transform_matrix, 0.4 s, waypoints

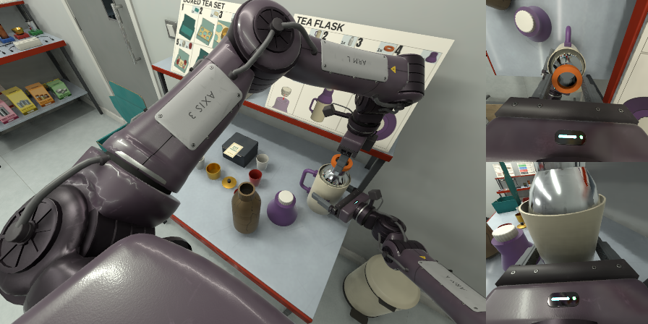R 621 110 92, 24 95 -20, 97 -25 0, 99. L 621 103 239, 0 0 -100, 100 6 0, 58. Base. Head 41 48. Camera 116 52 699, 50 44 -75, 66 -75 0
right matrix: 0.045 0.969 0.242 0.621 0.194 -0.246 0.949 0.110 0.980 0.004 -0.199 0.092; gripper: 0.099
left matrix: -0.060 0.998 0.002 0.621 0.998 0.060 -0.001 0.103 -0.001 0.002 -1.000 0.239; gripper: 0.058
base: 0.000 0.000 0.000
head: 0.717 0.837

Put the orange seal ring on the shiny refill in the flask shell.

right matrix: 0.050 0.969 0.242 0.620 0.199 -0.247 0.948 0.110 0.979 0.001 -0.206 0.089; gripper: 0.090
left matrix: -0.060 0.998 0.003 0.622 0.998 0.060 -0.001 0.102 -0.002 0.003 -1.000 0.230; gripper: 0.052
